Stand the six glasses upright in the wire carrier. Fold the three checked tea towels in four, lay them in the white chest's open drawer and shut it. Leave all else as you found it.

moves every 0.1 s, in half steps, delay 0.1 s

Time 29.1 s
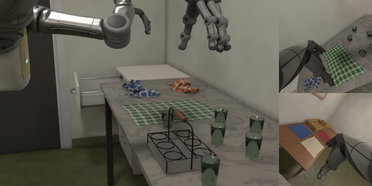C515 R534516412505599491547490412103t509490633i525612635m507613635r489613631e471473368 L497524615499600500403500474104t509510633i525388635m506387635r489387631e479517543

hold
hold
hold
R499506507500492500500
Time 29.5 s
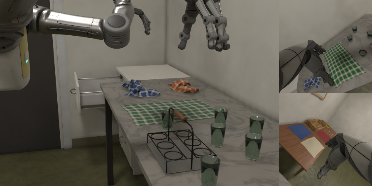C515 R534515413505599491547490412103t509490633i525612635m507613635r489613631e471473368 L497524615500600500404500474104t509510633i525388635m506387635r489387631e479517543

R500514520500482500500
R502520530501474502500
R504524533501468502500
R504528533501466502500
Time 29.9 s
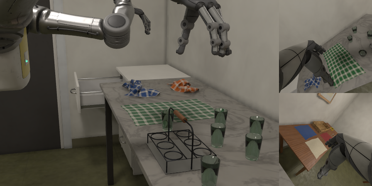C515 R535519417505600492559491420103t509490633i525612635m507613635r489613631e471474368 L497524615500600500403500474104t509510633i525388635m506387635r489387631e479517543

R503530531502466504500
R504530533503466503500
R504528533503466501500
R504526533501466502500
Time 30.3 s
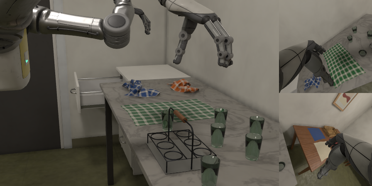C515 R536526424505600494577493437103t509490633i525612635m507613635r489613631e471476367 L497524615499600500404500474104t509510633i525388635m506387635r489387631e479517543

R504528533501466502500
R504528533503468501500
R504528533503466501500
R504528533503466501500
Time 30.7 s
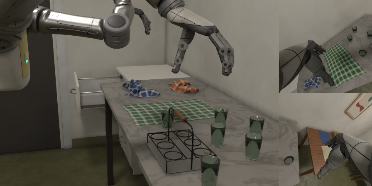C515 R538533431504600496590494458103t509490633i525612635m507613635r489613631e471478367 L497524615500600500403500474104t509510633i525388635m506387635r489387631e479517543

R504528533503466503500
R504528535502466504500
R506528534501466502500
R505528533503468501500
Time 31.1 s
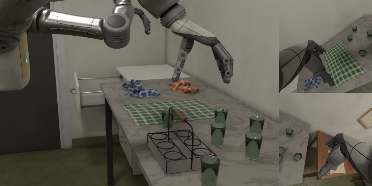C515 R539538437503600497598497479103t509490633i525612635m507613635r489613631e472480366 L497524615500600500403500474104t509510633i525388635m506387635r489387631e479517543

R505530533503468501500
R504530533503466501500
R504528533501466502500e511508504
R505526531501470502500e514512507
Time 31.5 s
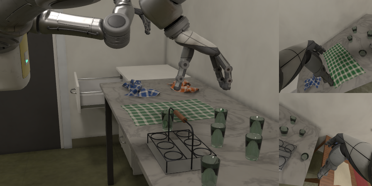C515 R541546445502600499600498507103t509490633i525612635m507613635r489613631e473483367 L497524615500600500404500474104t509510633i525388635m506387635r489387631e479517543

R504522529503472501500e515516509
R501518523503478501500
R500512515503484501500
R500506509
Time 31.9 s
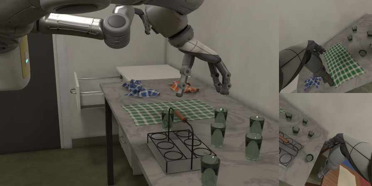C515 R542551450501600500597500526103t509490633i525612635m507613635r489613631e475485368 L497524615500600500404500474104t509510633i525388635m506387635r489387631e479517543

hold
R496496502500500500500
R496496502
hold
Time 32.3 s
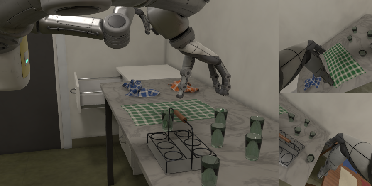C515 R542551451500600500596500528103t509490633i525612635m507613635r489613631e476486368 L497524615500600500403500474104t509510633i525388635m506387635r489387631e479517543

hold
Rr500498500
Rr499479500
Ri501500500r499445485
Rr500437458
Rr501456444
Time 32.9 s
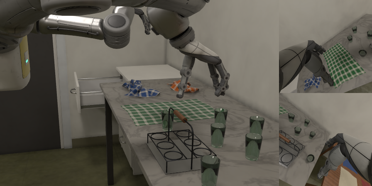C515 R542551451500600500596500528103t509490633i525612635m507613635r487572625e476486368 L497524615500600500403500474104t509510633i525388635m506387635r489387631e479517543

Rr502484457
hold
Rr501500494
hold
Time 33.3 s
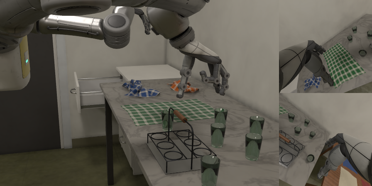C515 R542551451500600500596500528103t509490633i526612635m507613635r489543573e476486368 L497524615500600500403500474104t509510633i525388635m506387635r489387631e479517543

L499500503
L503504503497500497500
L511508504496502495500
L519512503492502492500e499512507
L527518501491504489500e498518510
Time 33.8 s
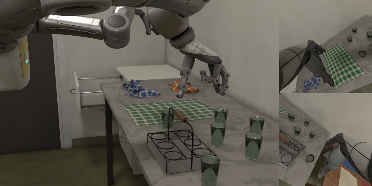C515 R542551451500600500596500528103t509490633i526612635m507613635r490543572e476486368 L498525615501600498403501474104t509510633i525388635m506387635r489387631e479517543

L534522503487504486500e498520510
L540526502485506485500e497520514
L545528498481506482500e497522512
L549530496476506480500e496528515
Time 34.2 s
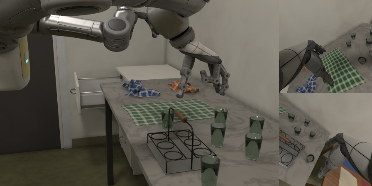C515 R542551451500600500596500528103t509490633i526612635m507613635r490543572e476486368 L506529615509599489403507477104t509510633i525388635m506387635r489387631e479521545

L551532493473506477500e495530518
L552532490469508474500e493534518
L554532488465508474500e492536521
L550528485459508472500e490540522
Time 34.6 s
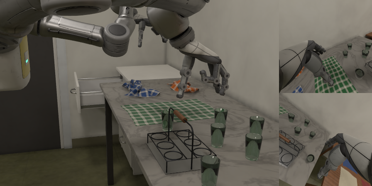C515 R542551451500600500596500528103t509490633i526612635m507613635r490543572e476486368 L518536613523592470404518480104t509510633i525388635m506387635r489387631e478527549

L547526482457510471500e490538522
L540522482452510469500e487542521
L534516483447512469500e484544524
L522508486445512469500e483546525
